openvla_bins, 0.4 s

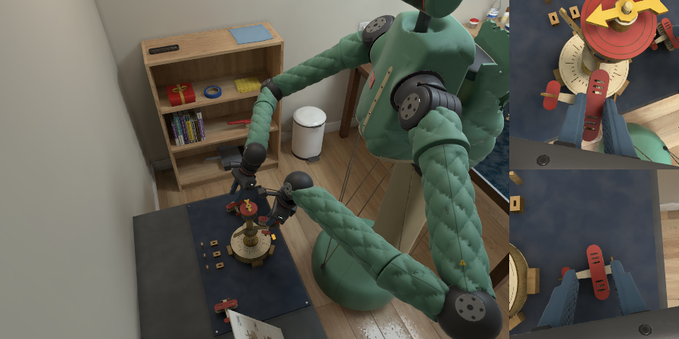R -79 106 1382, -39 78 48, -46 -62 64, 37. L 53 169 1163, -36 58 73, 25 -69 68, 19. Camera 1136, -3 -71 -71

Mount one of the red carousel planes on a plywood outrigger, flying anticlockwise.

128 128 128 128 128 128 85 128 133 134 128 128 128 0
